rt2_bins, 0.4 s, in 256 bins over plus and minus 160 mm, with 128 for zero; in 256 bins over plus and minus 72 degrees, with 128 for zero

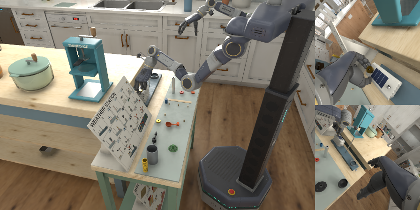R 583 -117 1118, 10 14 -98, 57 80 17, 96, tips 15 -12 123, 21 106 124, 4 106 125, -13 107 122, -28 104 102. L 549 378 916, -1 1 -100, 8 -100 -1, 32, tips 8 -23 124, 23 -70 126, 6 -70 125, -10 -40 66, -21 -39 60. Base. Camera -356 1167 1705, 56 -57 -61, -73 -69 -2

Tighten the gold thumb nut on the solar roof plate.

0 128 128 128 128 128 128 0 128 128 128 128 128 128 128 128 128 128 128 128 128 128 128 128 128 128 128 128 119 223 126 117 125 127 133 126 128 132 126 128 128 126 129 128 126 128 128 128
